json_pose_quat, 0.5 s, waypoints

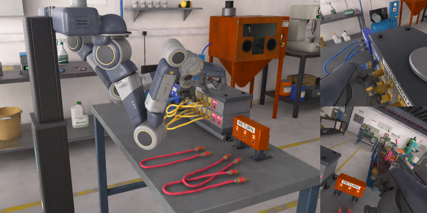R 397 -351 1167, 37 20 -91, 92 -17 34, 20, tips 15 23 125, 15 71 126, 6 43 74, -10 40 66, -21 40 59. L 589 64 993, 47 -3 -88, -6 -100 0, 4, tips 15 -33 124, 16 -59 125, 7 -45 63, -10 -43 56, -22 -42 51. Base. Camera -255 -1199 1445, 44 84 -31, 89 -46 0
{"right": {"position": [0.397, -0.351, 1.167], "rotation": [0.049, 0.735, 0.643, 0.209], "gripper": 0.020, "thumb": [0.015, 0.023, 0.125], "index": [0.015, 0.071, 0.126], "middle": [0.006, 0.043, 0.074], "ring": [-0.010, 0.040, 0.066], "little": [-0.021, 0.040, 0.059]}, "left": {"position": [0.589, 0.064, 0.993], "rotation": [0.006, 0.970, -0.031, 0.240], "gripper": 0.004, "thumb": [0.015, -0.033, 0.124], "index": [0.016, -0.059, 0.125], "middle": [0.007, -0.045, 0.063], "ring": [-0.010, -0.043, 0.056], "little": [-0.022, -0.042, 0.051]}, "base": [0.000, 0.000, 0.000]}

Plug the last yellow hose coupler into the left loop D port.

{"right": {"rotation": [0.047, 0.736, 0.643, 0.208], "thumb": [0.014, 0.023, 0.124], "middle": [0.006, 0.044, 0.073]}, "left": {"position": [0.592, 0.064, 0.993], "rotation": [0.006, 0.970, -0.028, 0.241], "gripper": 0.000, "thumb": [0.017, -0.063, 0.111], "index": [0.022, -0.030, 0.110], "middle": [0.006, -0.045, 0.063], "ring": [-0.011, -0.043, 0.056], "little": [-0.021, -0.042, 0.051]}}
